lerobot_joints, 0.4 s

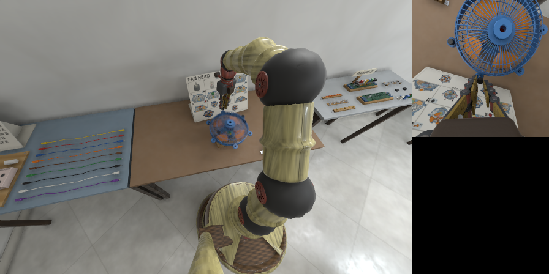R joints 1 10 25 85 0 60 150, 616 -10 172, 0 1 -100, -48 88 1, 15. Torso joints 116. Base. Camera 45 181 792, 51 -8 -86, -15 -99 0
{"j1.pos": 1.3, "j2.pos": 10.3, "j3.pos": 25.1, "j4.pos": 84.9, "j5.pos": 0.5, "j6.pos": 59.5, "j7.pos": 150.0, "grip.pos": 11, "t1.pos": 116.1, "forward.pos": 0.0, "left.pos": 0.0, "turn_left.pos": 0.0}

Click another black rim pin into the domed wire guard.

{"j1.pos": 1.5, "j2.pos": 10.3, "j3.pos": 25.1, "j4.pos": 84.9, "j5.pos": 0.5, "j6.pos": 59.6, "j7.pos": 149.8, "grip.pos": 0, "t1.pos": 116.1, "forward.pos": 0.0, "left.pos": 0.0, "turn_left.pos": 0.0}
